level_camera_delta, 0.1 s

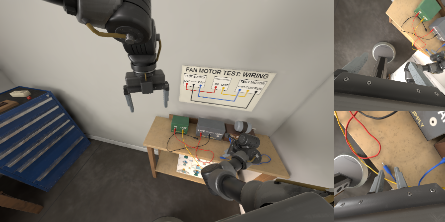R 402 716 389, -20 96 17, 63 0 78, 28. L -64 247 318, 0 100 0, 98 0 22, 110. Camera 772, 0 65 76, 100 0 0

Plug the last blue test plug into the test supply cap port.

R500502500500497500500 L501500501
